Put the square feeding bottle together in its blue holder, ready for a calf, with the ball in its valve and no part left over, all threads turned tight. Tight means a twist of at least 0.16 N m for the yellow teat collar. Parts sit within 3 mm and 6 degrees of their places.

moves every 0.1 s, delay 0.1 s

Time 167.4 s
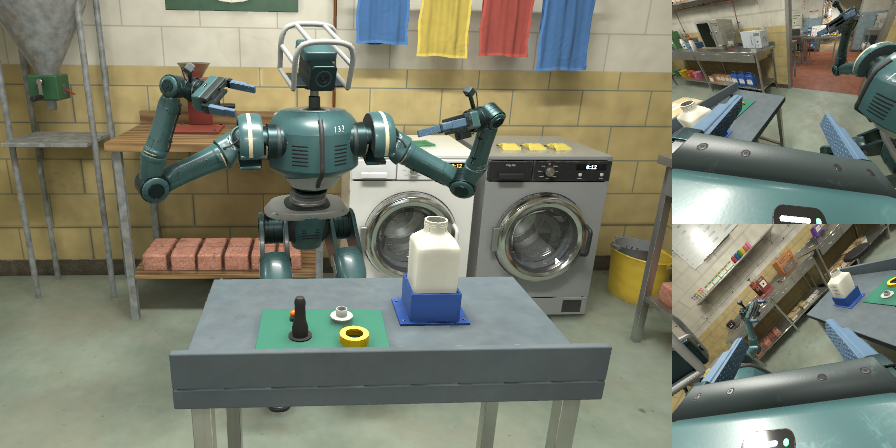C519 R436542625595514471468543415110e361606641 L562560630411514456461529587110e605614696

hold
R500499500 L500498500
R500495500e500495500 L500495500e500495500
R500489500e500489500 L500489500e500489500
R500483500e501483500 L500484500e499483500
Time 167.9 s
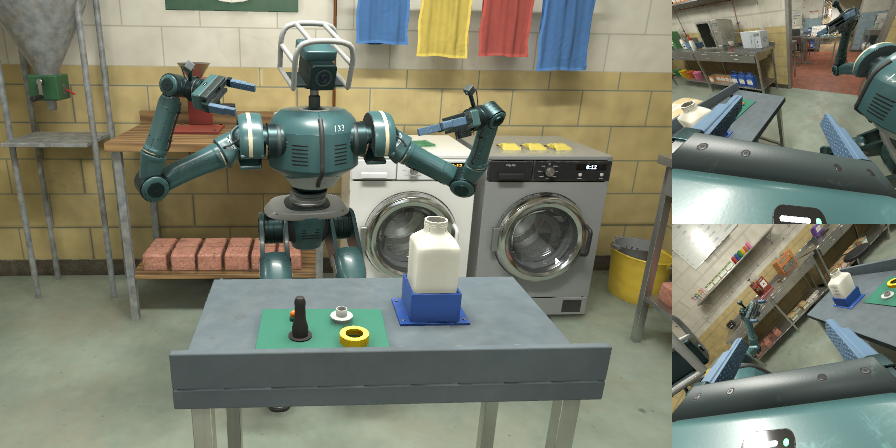C519 R436540625595514471468543415110e361605641 L562558630411514456461529587110e605613696

R500479500e500479500 L500479500e500479500
R500474500e498474501 L500474500e501475499
R500472500e497471501 L500472500e502473499
R500474500e499474500 L500474500e501475500
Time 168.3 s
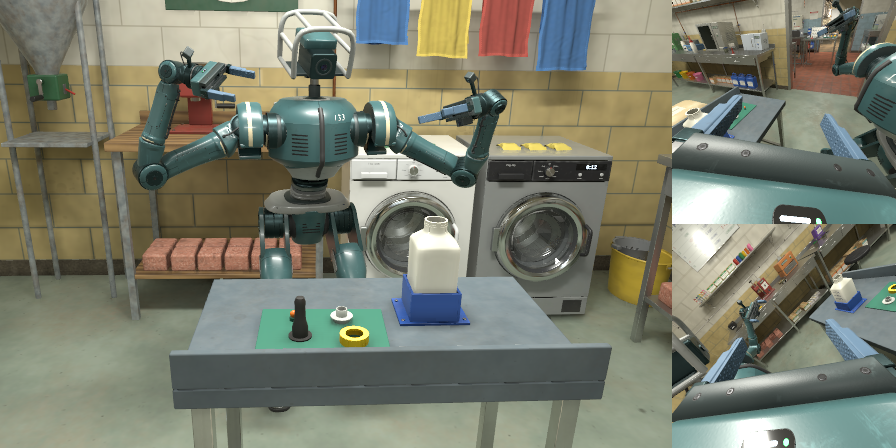C519 R436531625595514471468543416110e361596641 L562549630411514456461529587110e605605696

R500476500e500476500 L500476500e501476500
R500477500e500477500 L500477500e500478500
R500477500e500478500 L500478500e500478500
R500478500e500478500 L500478500e500478500
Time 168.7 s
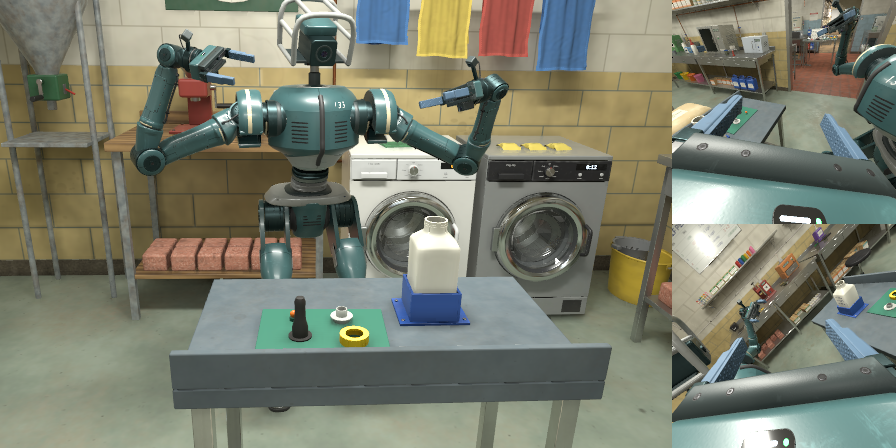C519 R436520625595514471468543415110e360585641 L562538630411514456461529587110e606594696

R500479500e500480500 L500479500e500479500
R500481500e501481500 L500480500e500480500
R500480500e500480500 L500480500e500480500
R500480500e500480500 L500481500e500480500
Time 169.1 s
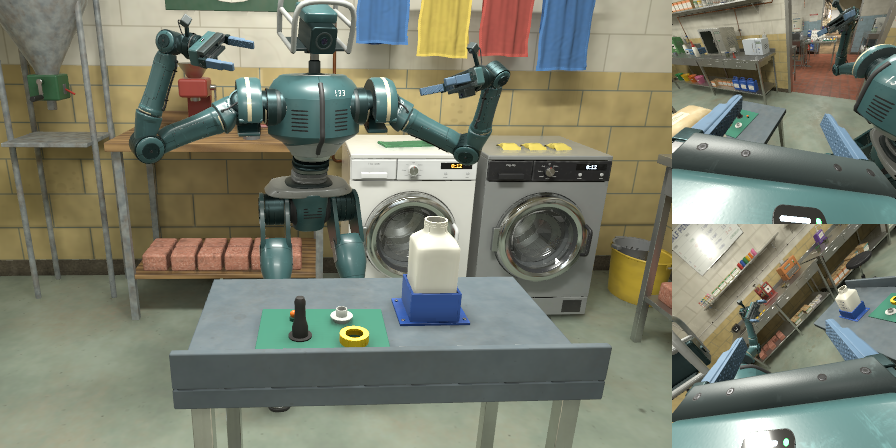C519 R436512625595514471468543415110e360576641 L562530630411514456461529587110e606585696

R500479500e500480500 L500480500e500480500
R500480500e501480500 L500480500e500480500
R500480500e501480500 L500479500e500479500
R500480500e501481500 L500480500e500480500
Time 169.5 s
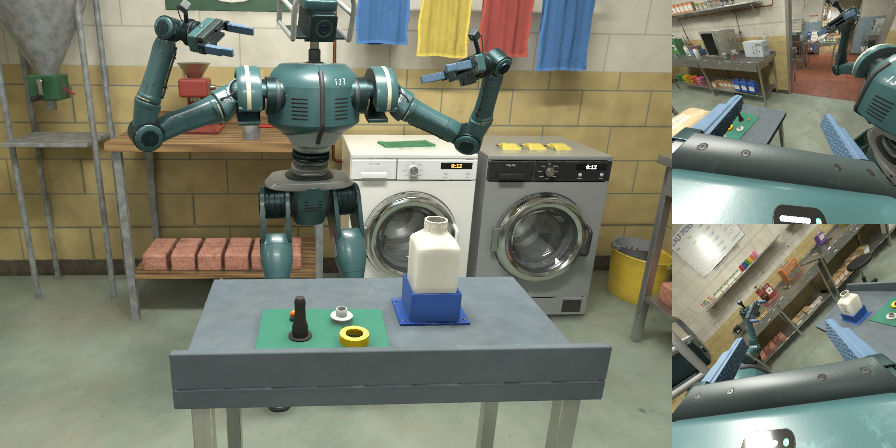C519 R436503625595514471468543415110e360568641 L562521630411514456461529587110e606577696

R500479500e500479500 L500479500e500479500
R500479500e500479500 L500479500e500479500
R500480500e501480500 L500480500e500480500
R500483500e502484499 L500483500e498482501
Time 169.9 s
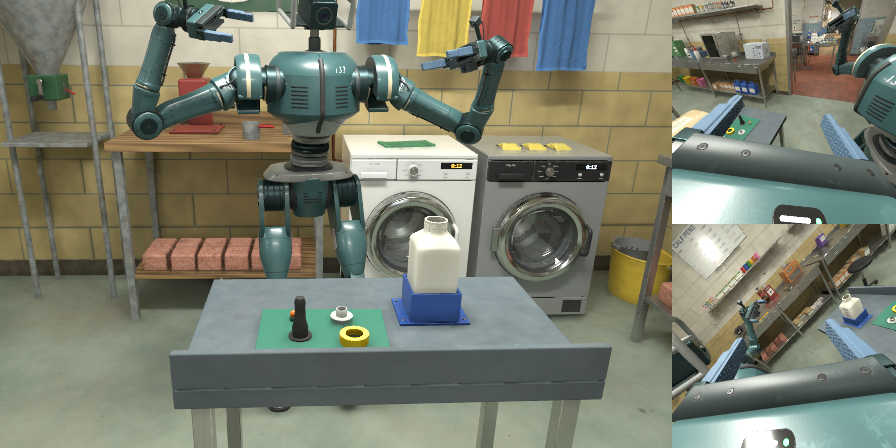C519 R436494625595514471468543415110e360559641 L562512630411514456461529587110e606568696

R500489500e504490499 L500489500e497487501
R500494500e503495499 L500494500
hold
hold
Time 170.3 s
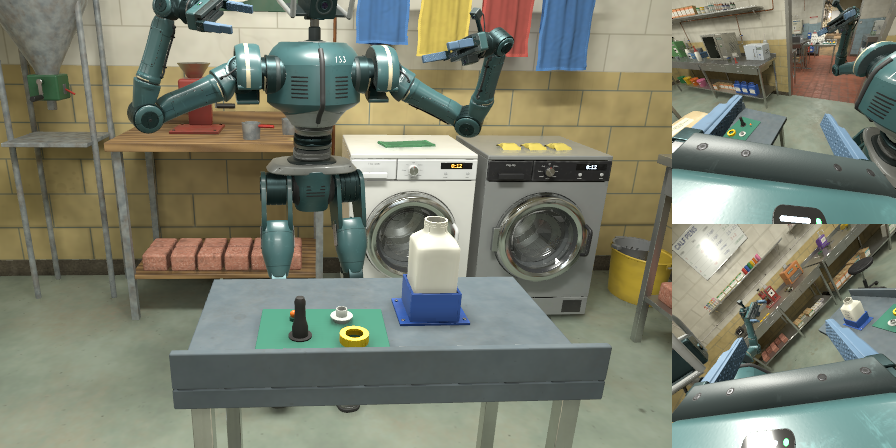C519 R436490625595514471468543415110e362555641 L562508630411515456461529587110e605563696

hold
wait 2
B504500503
B515500512
B528501523
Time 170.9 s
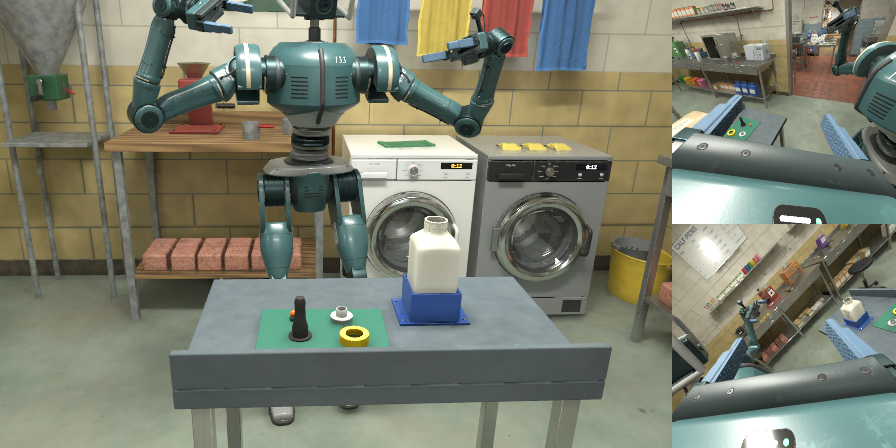C519 R436490624595514472468543415110e362554640 L562508630411514456461530587110e605563696

B541502533
B552503540
B560504547
B564504551
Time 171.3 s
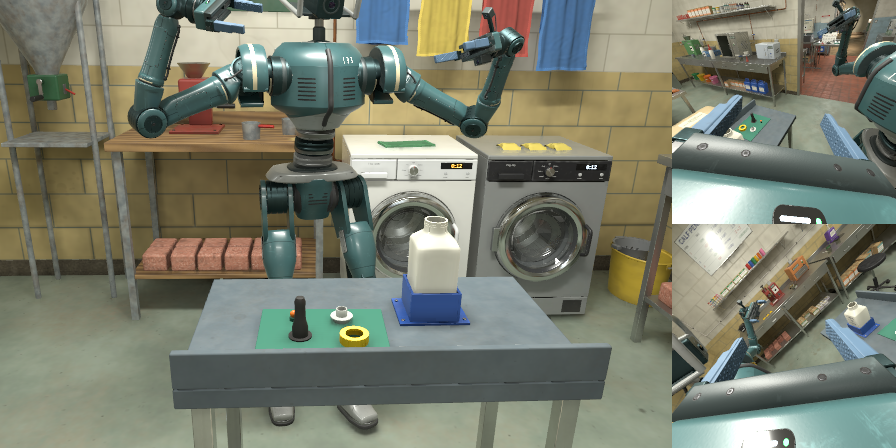C519 R448490606597514480476543413110e372554615 L572508623416514448454530584110e610563692

B565504552
B564504551
B558504547
B551503541
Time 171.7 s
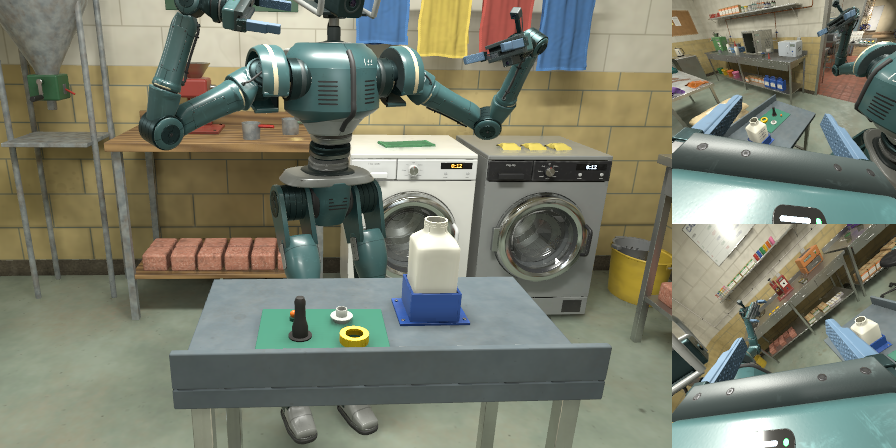C519 R471490577599514494489543410110e395554575 L592508611424515436442529576110e618563687

B540502532
B528501523
B514501512
hold
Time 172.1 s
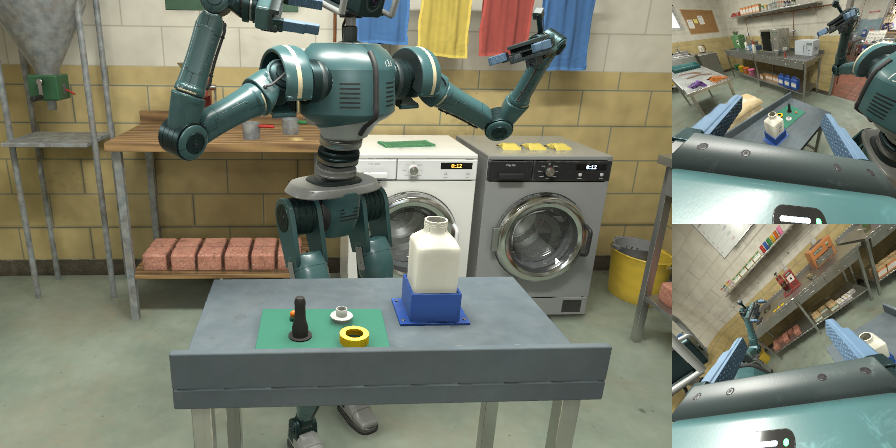C519 R489490559599514504498543410110e413554550 L606508606431514429435529570110e625563684

hold
hold
hold
hold
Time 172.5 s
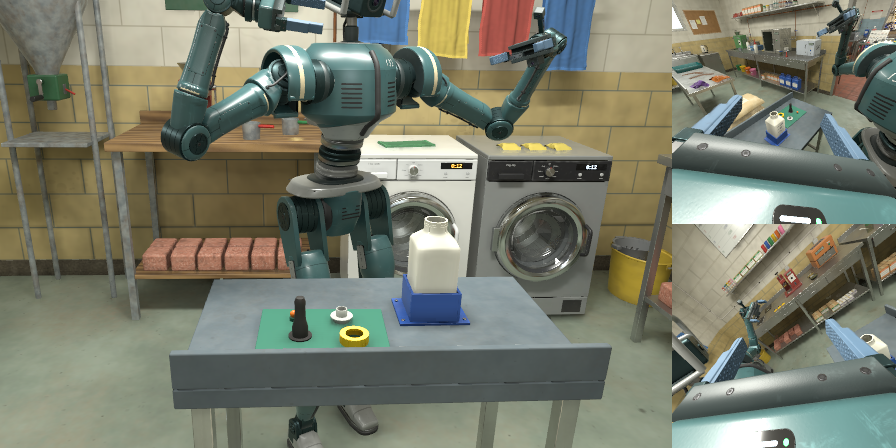C519 R490490560599514505499543410110e414554549 L606508607431514429434530569110e625563684

hold
hold
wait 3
R502499499499499499500
R504499497498497497500
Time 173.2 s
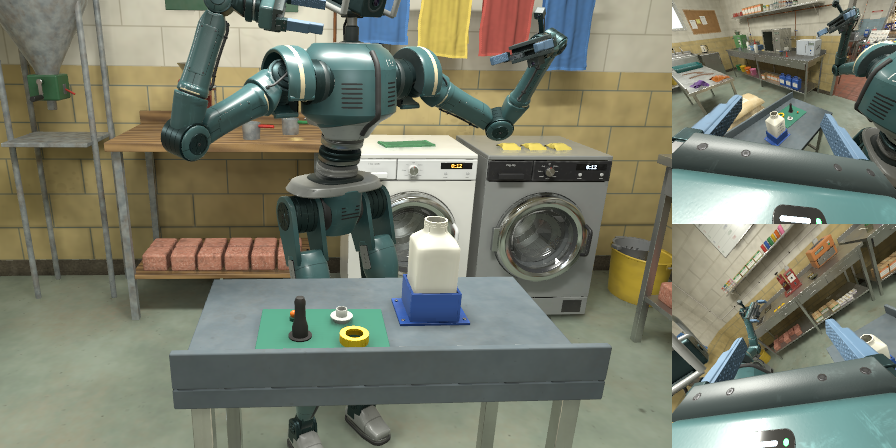C519 R490490559599514505499543410110e414554549 L607508606431514429434529569110e625563684

R506499496497495496500e503507501
R508498494497495494500e502507502
R509497493496494493500e504509501
R511497491495494491500e506512501
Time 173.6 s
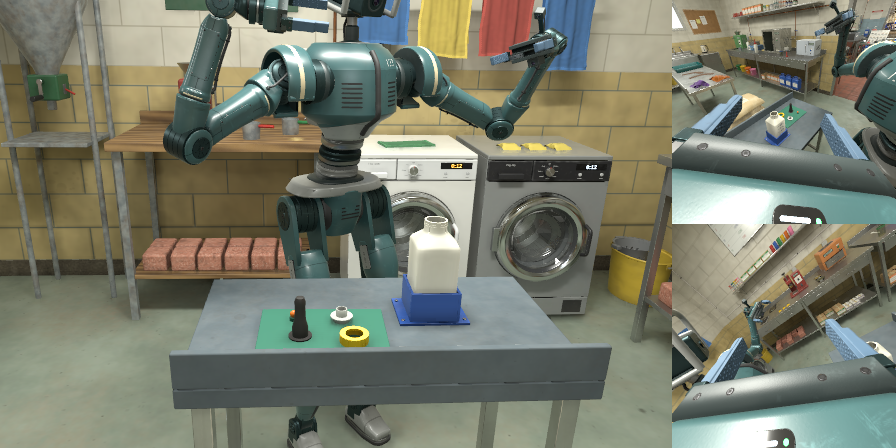C519 R492490558599509510506540408110e416557549 L607508606431514429434529569110e625563684

R513498488495494489500e508514502
R514499485495494488500e507516503
R515500482495495486500e509517504
R516501478495498484500e510519505
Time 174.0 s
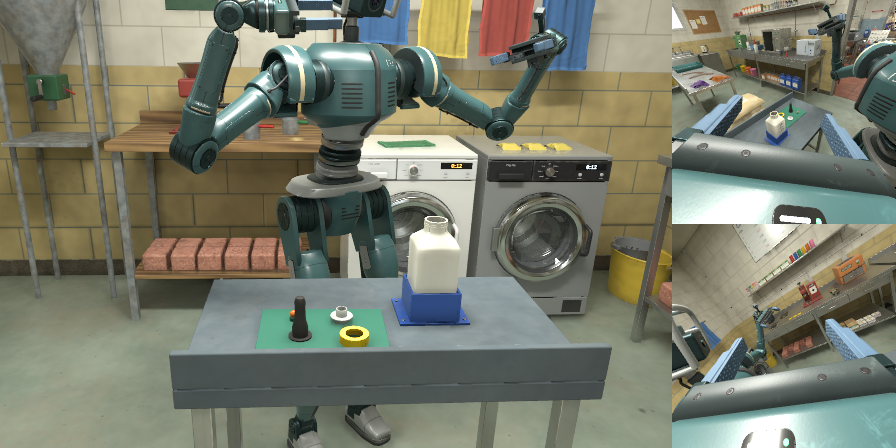C519 R497489553598495519520531407110e418562550 L607508606431514429434529569110e625563684

R517504475495500483500e510521507
R518507472495503482500e510521509
R520511468495506482500e511522510
R521516465496509483500e511522511
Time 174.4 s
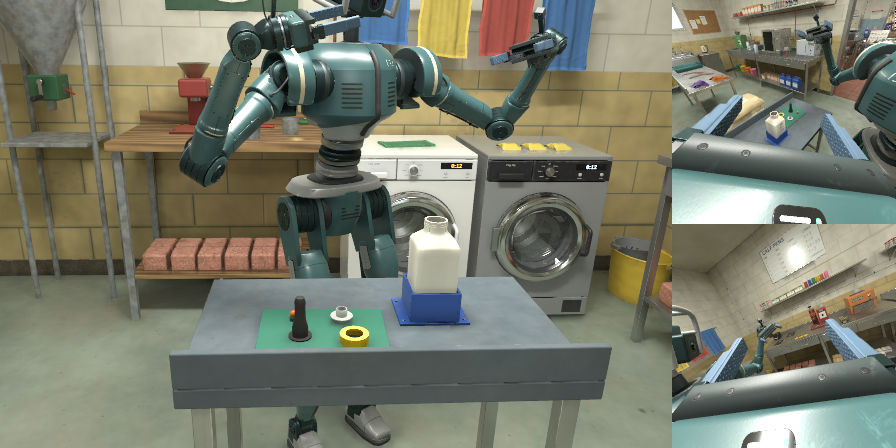C519 R504490543594473522527518405110e423570553 L607508606431514429434529569110e625563684

R523523462497512484500e511522513
R524530461498516486500e511523516
R525537461498520489500e511523518
R525544462500522492500e510522519
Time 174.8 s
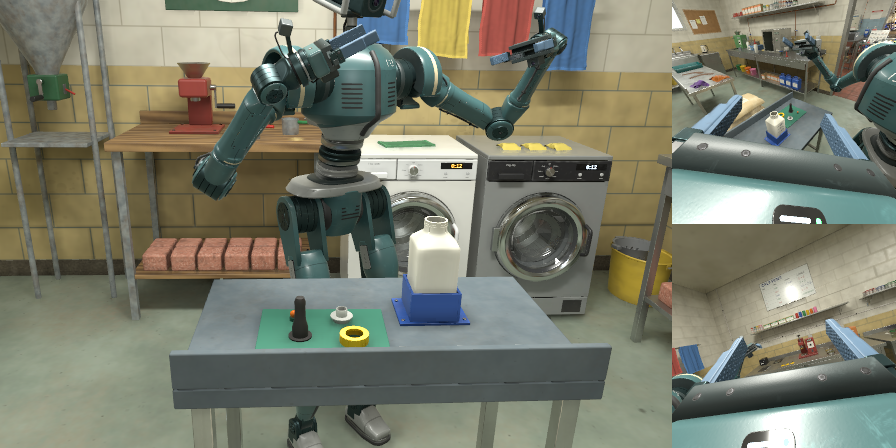C519 R514499527587452508514509401110e428580558 L607508606431514429434529569110e625563684

R525552463501524496500e508520521
R523559465503526500500e506518523
R520567468505528505500e503516524
R516576471509529510500e499514525
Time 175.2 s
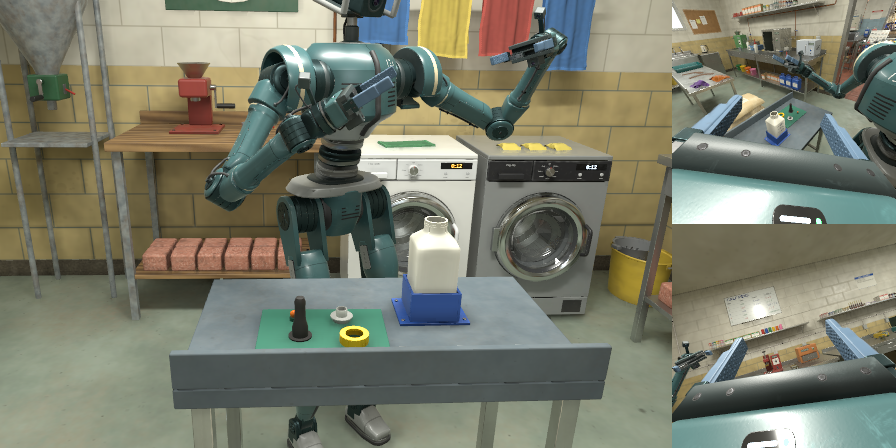C519 R524519512581446479481510402110e432588567 L607508606431514429434529569110e625563684

R508579475512527513500e494510523
R498577480515525516500e490505520
R489575485517522517500e485500516
R484574491519519519500e482496513
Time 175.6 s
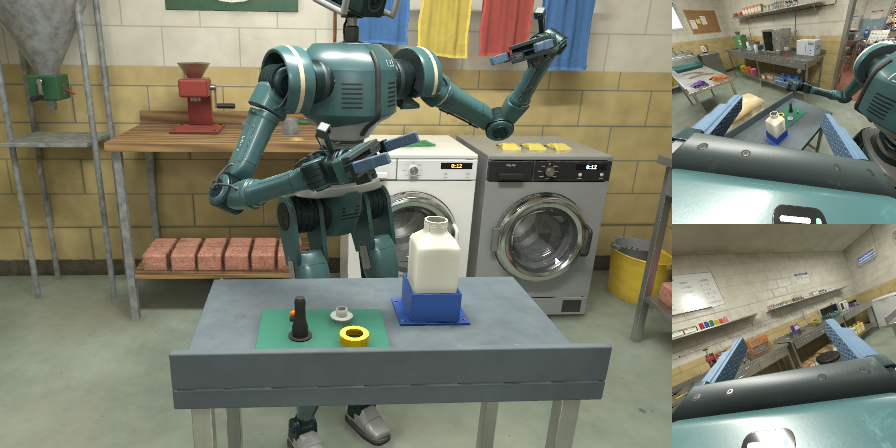C519 R528550501572465441443519420110e431594577 L607508606431514429434529569110e625563684

R478568496519516518500e483495510
R475564502520514518500e483494508
R474562507520512519500e483493507
R473557511518510518500e485492506
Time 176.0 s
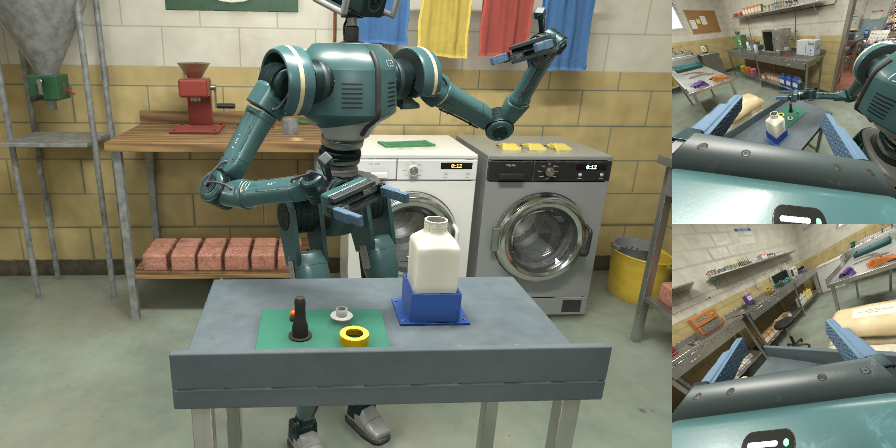C519 R520580499560503420421520442110e424592582 L607508606431514429434529569110e625563684

R474552515517508517500e487493505
R475546518516506517500e488493504
R476541519515505516500e490494504
R479534518512504513500e491495503
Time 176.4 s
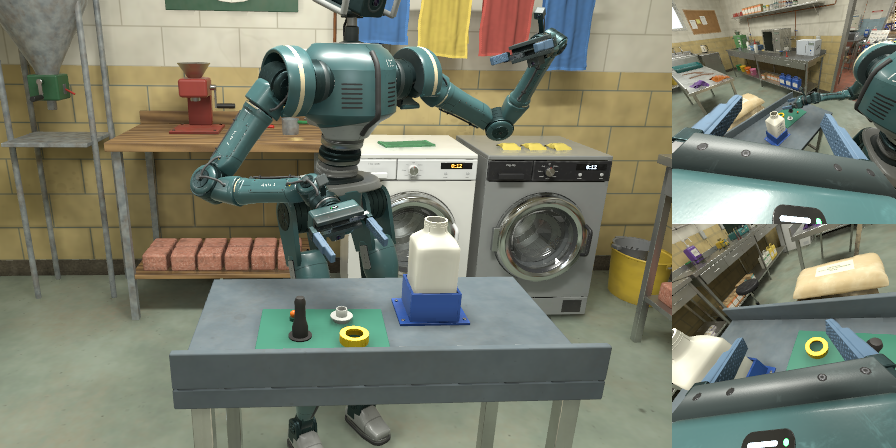C519 R509602505545537419411512456110e418589585 L607508606431514429434529569110e625563684

R481529517511503511500e493496502
R485522515509502510500e494496502
R489516512507501507500e496497501
R493510508504501505500e497498501
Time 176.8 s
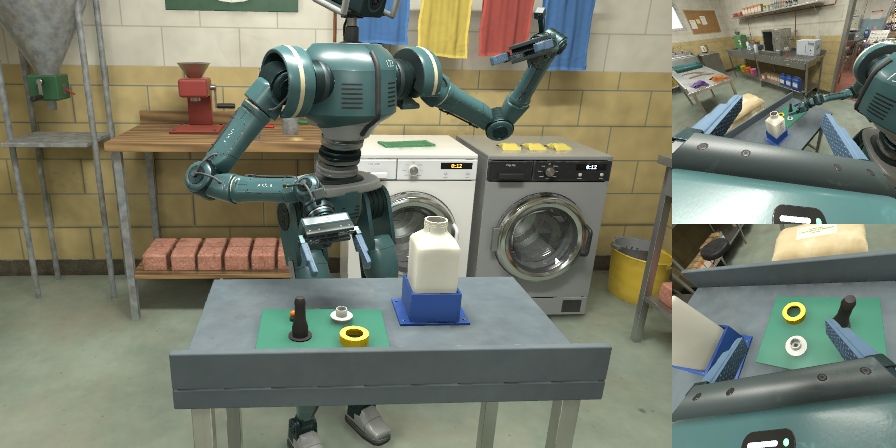C519 R501615512533556424408502461110e415587586 L607508606431514429434529569110e625563684

R496505504e499499500
R498501501501500501500
hold
hold
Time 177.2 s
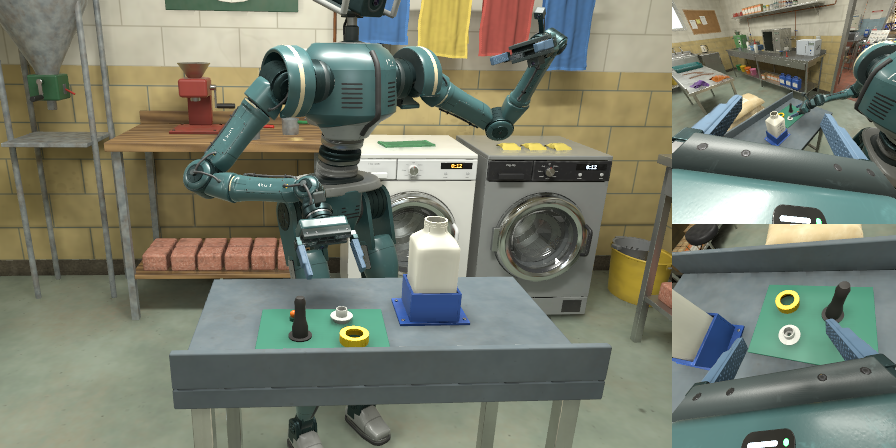C519 R499618514530561427408500462110e414586586 L607508606431514429434529569110e625563684

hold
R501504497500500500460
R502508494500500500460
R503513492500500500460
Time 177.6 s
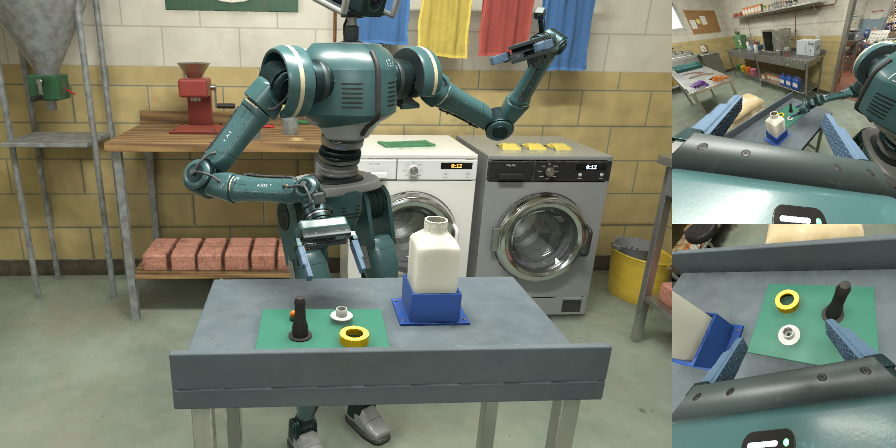C519 R499619513530561427408500462105e414586586 L607508607431514429434529569110e625563684

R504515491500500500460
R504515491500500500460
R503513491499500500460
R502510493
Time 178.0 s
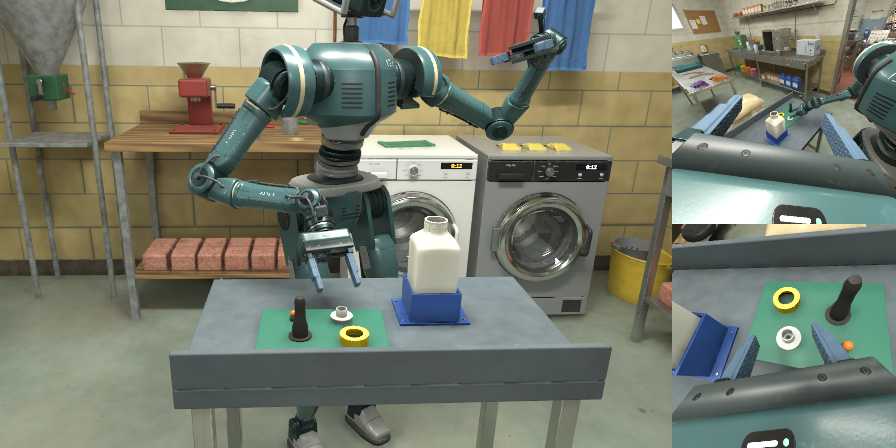C519 R501625510530561427408500462069e417588585 L607508606431514429434529569110e625563684

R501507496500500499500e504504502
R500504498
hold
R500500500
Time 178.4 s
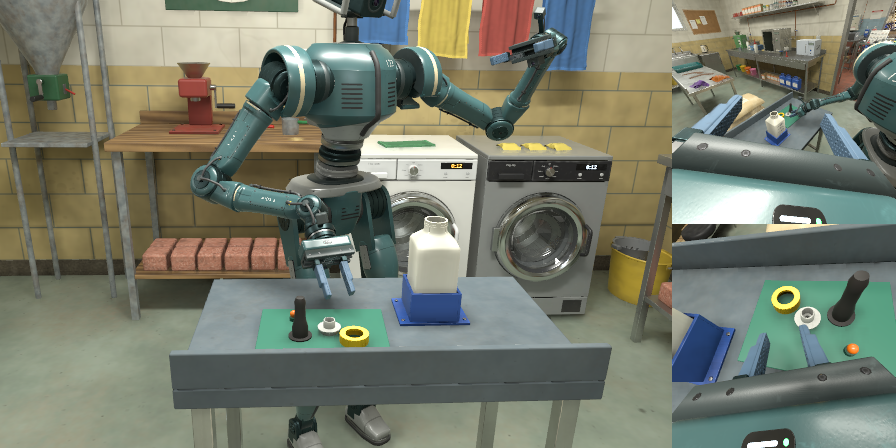C519 R501627508530560426408500462043e419590585 L607508607431514429434529569110e625563684

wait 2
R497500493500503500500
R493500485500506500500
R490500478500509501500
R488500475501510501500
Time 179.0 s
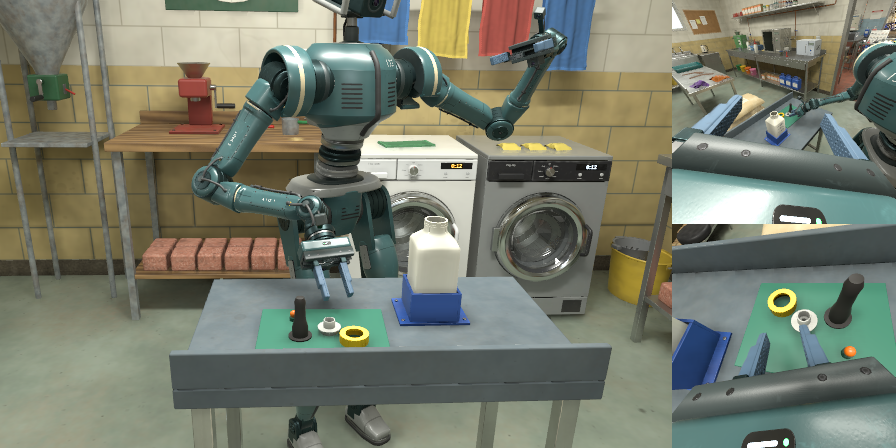C519 R500627505527560425406500466043e420590584 L607508607431514429434529569110e625563684

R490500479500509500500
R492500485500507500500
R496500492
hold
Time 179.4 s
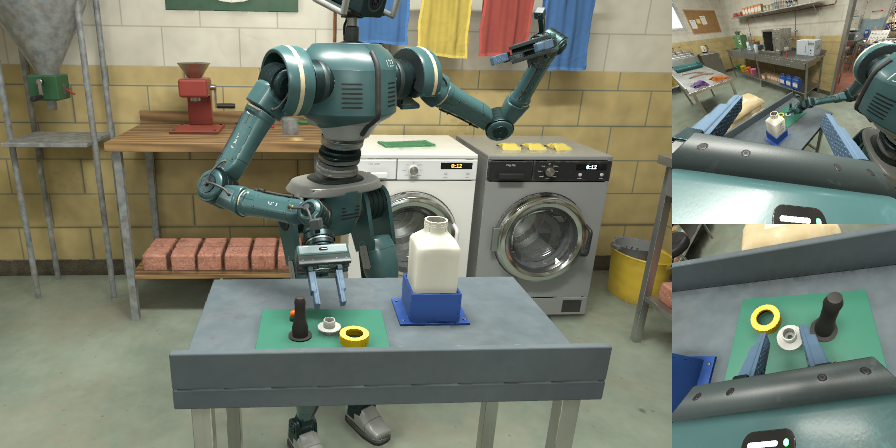C519 R496627497518561423403500478043e424592582 L607508606431514429434529569110e625563684

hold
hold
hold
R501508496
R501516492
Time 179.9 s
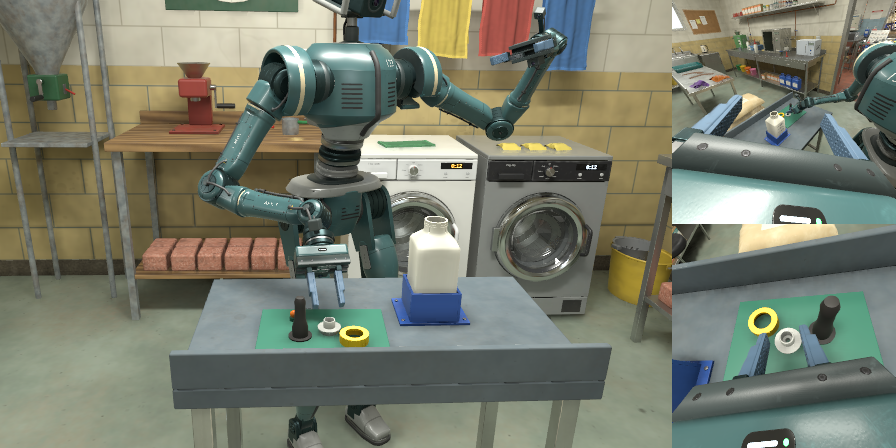C519 R495627496517561423402500478043e424592581 L607508607431514429434529569110e625563684

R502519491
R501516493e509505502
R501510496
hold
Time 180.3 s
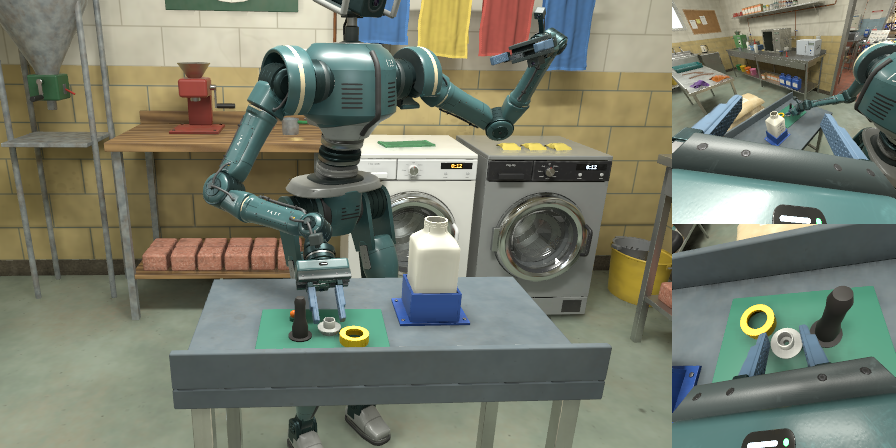C519 R496635492517561423402500478043e427593581 L607508606431514429434529569110e625563684

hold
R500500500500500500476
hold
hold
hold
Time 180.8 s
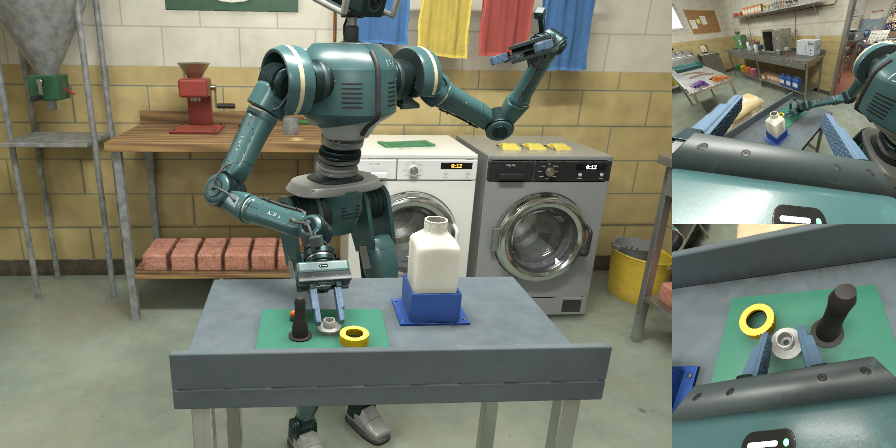C519 R496635492517561423402500478032e428594581 L607508606431514429434529569110e625563684

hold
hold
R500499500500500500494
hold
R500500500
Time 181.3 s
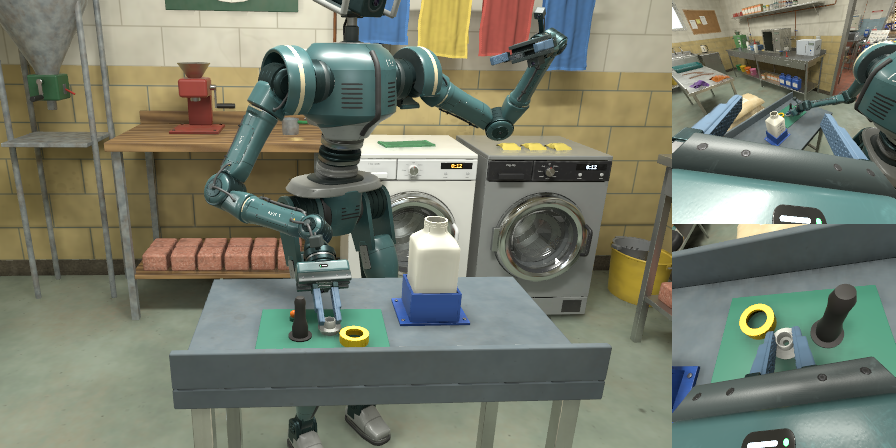C519 R496635492517561423402500478023e428594581 L607508606431514429434529569110e625563684

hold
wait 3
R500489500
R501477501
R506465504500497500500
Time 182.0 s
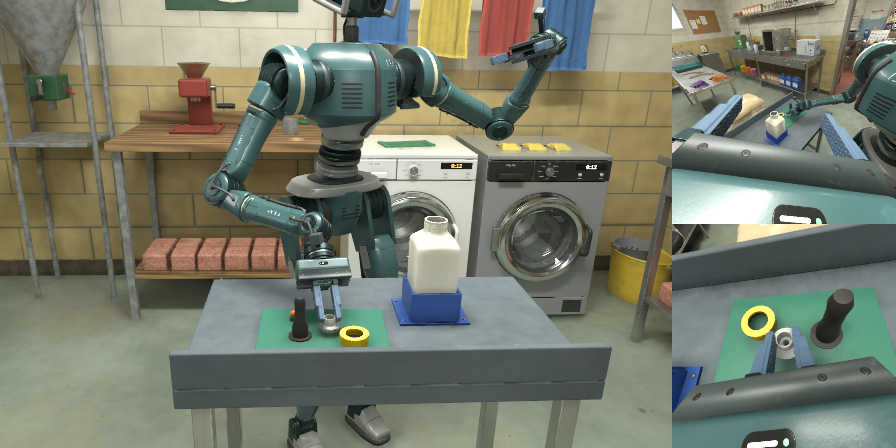C519 R496632492517561423402500478023e428593581 L607508606431514429434529569110e625563684

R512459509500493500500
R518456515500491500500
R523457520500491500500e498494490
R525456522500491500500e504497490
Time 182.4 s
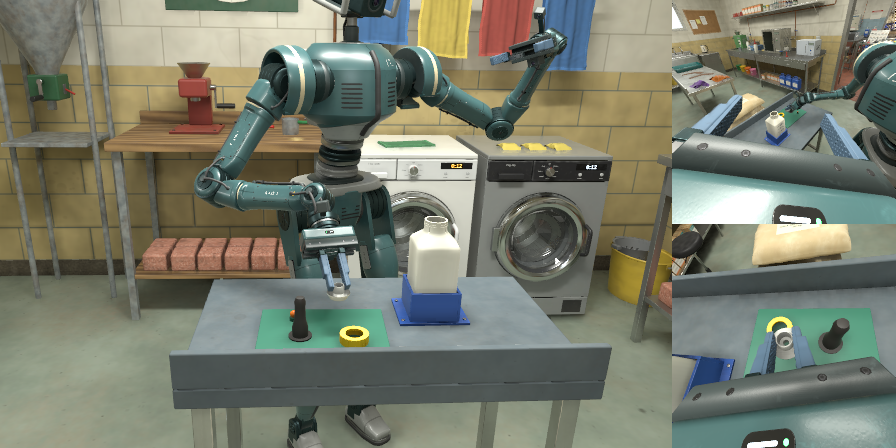C519 R502615497524561425405500469023e423589576 L607508606431514429434529569110e625563684

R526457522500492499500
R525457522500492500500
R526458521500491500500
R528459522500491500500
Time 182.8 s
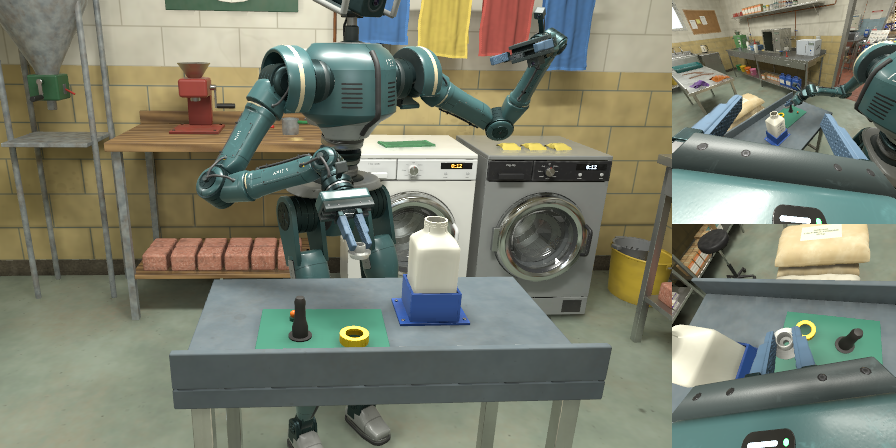C519 R512597506533561428409500458023e426588571 L607508606431514429434529569110e625563684

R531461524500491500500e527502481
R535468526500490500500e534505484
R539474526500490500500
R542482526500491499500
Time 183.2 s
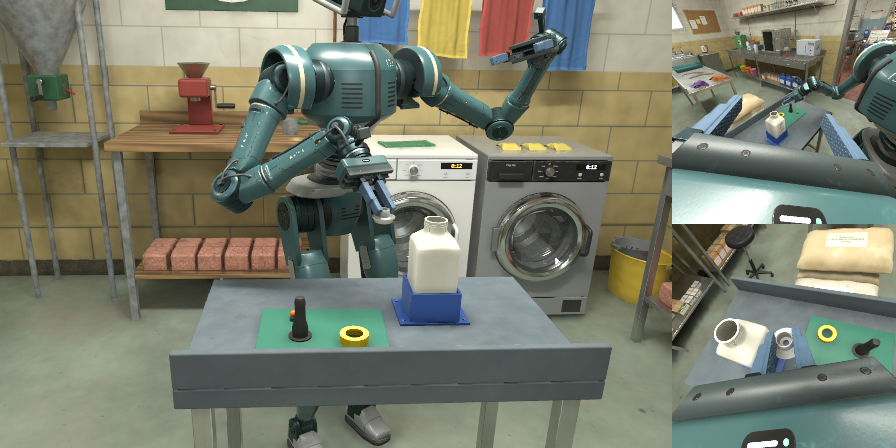C519 R525582517543561433416499446023e436588563 L607508606431514429434529569110e625563684

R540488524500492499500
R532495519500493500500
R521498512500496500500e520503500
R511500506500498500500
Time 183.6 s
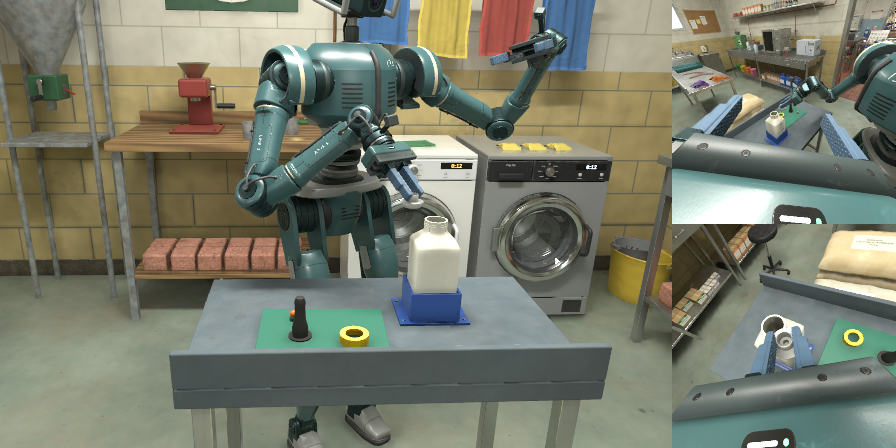C519 R540578526550561438422499437023e451589559 L607508607431514429434529569110e625563684

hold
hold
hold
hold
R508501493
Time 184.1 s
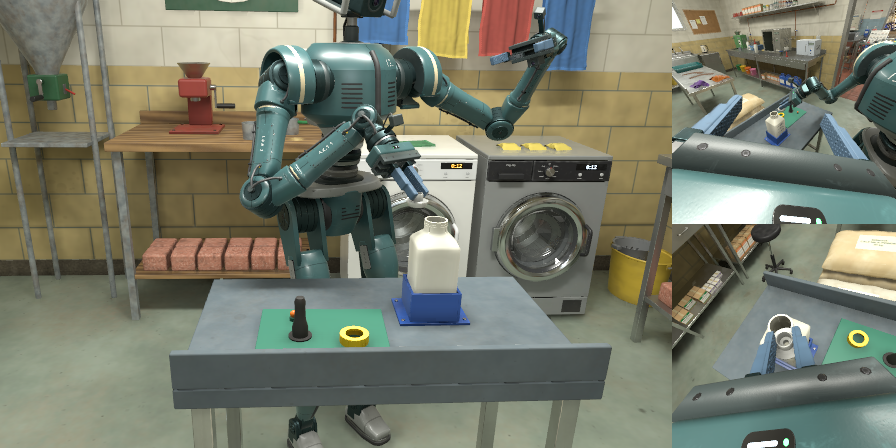C519 R542578527550561438423500436023e454590559 L607508606431514429434529569110e625563684

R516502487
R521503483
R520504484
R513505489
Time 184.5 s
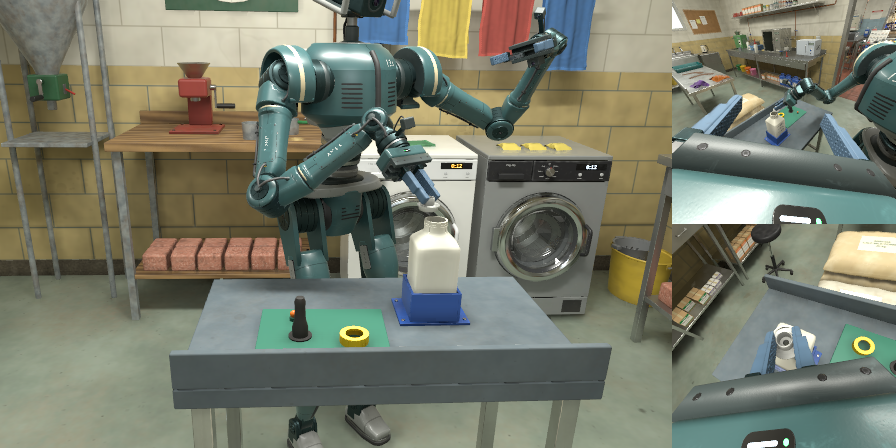C519 R548579521550561438423500437023e458589557 L607508606431514429434529569110e625563684

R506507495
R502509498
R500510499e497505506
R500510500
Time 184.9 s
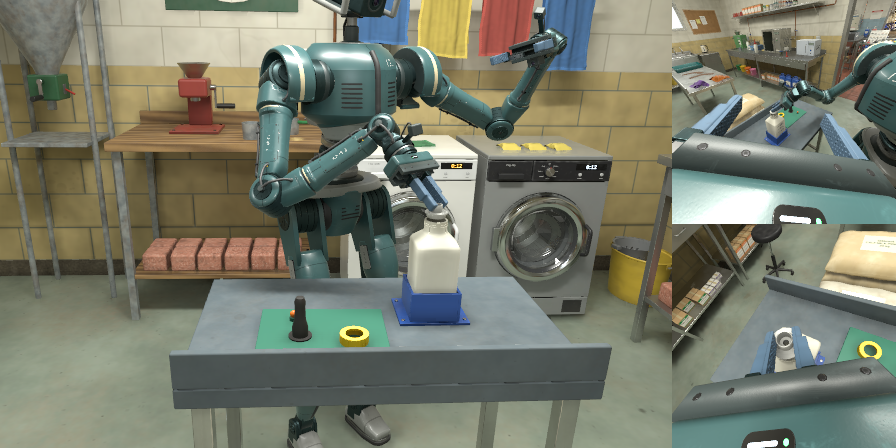C519 R551582519550561438423500436023e460589557 L607508606431514429434529569110e625563684

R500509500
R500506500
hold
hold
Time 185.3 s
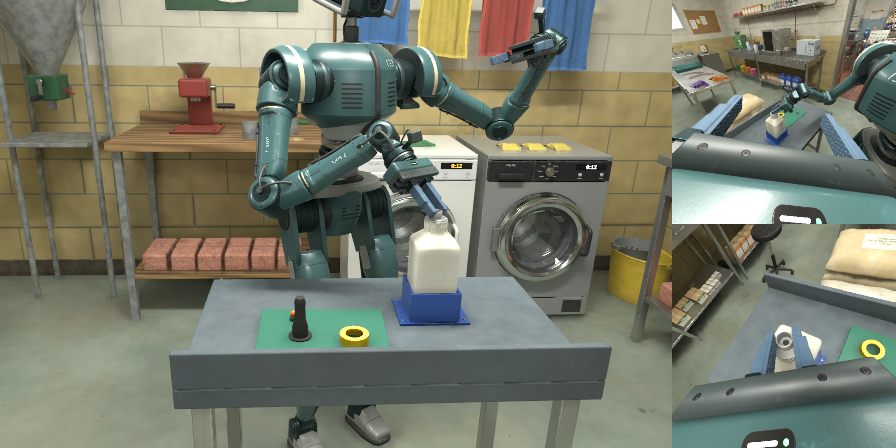C519 R551585519550561438423500437023e459590559 L607508606431514429434529569110e625563684

hold
R500500500500500500513
hold
hold
hold
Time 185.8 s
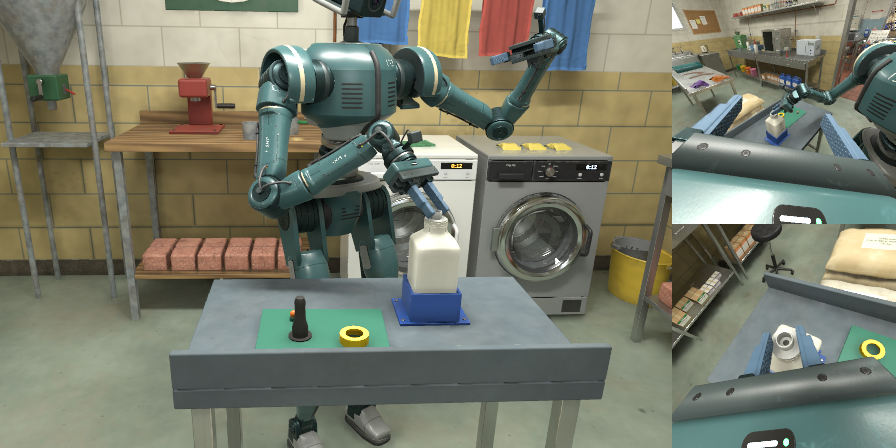C519 R551585519550561438423500437036e459590559 L607508606431514429434529569110e625563684

hold
hold
R496490501
R490482501500501500500
R475483498501504500500
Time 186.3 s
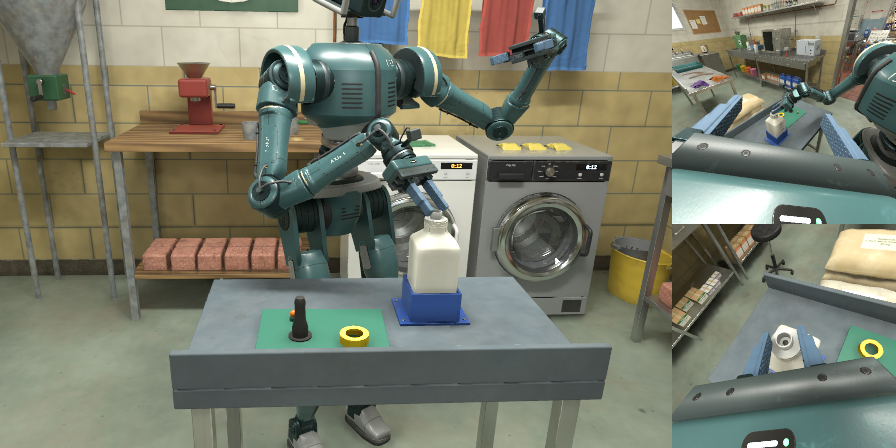C519 R550583519550561438423500437036e459590559 L607508606431514429434529569110e625563684

R459493494501507500500e472499503
R449503491501508500500e459500509
R446509491500509500500e454499513
R448517492500509500500e451498517
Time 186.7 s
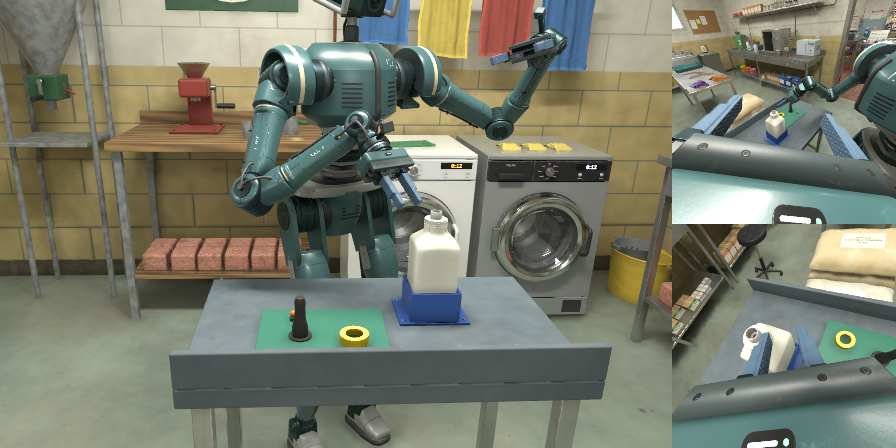C519 R533581517544561435417501444036e449589559 L607508606431514429434529569110e625563684

R452524494500509500500e453497522
R454531494501509501500e454496527
R457534495500509501500
R457537496500509501500
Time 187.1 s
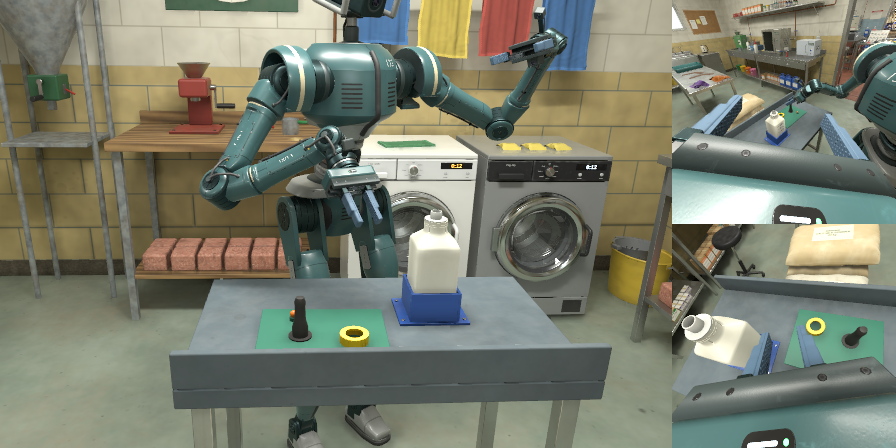C519 R513591514535562430411501455036e429588568 L607508607431514429434529569110e625563684

R458536496500509500500
R458536496501509500500e470491529
R459536497501509500500e476492529
R458536497501509501500e479492528
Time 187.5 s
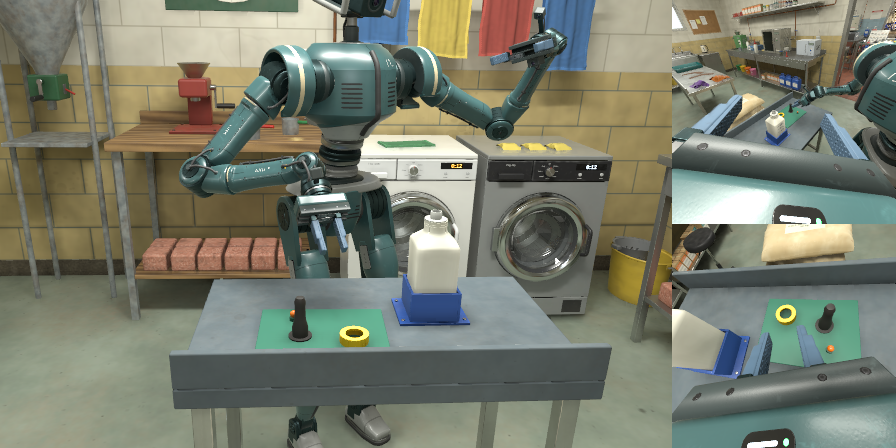C519 R495606512526562426406501467036e414584580 L607508606431514429434529569110e625563684

R459536496500508501500e484493525
R464537494500508501500e491499522
R473536492500508500500
R485530491500507500500
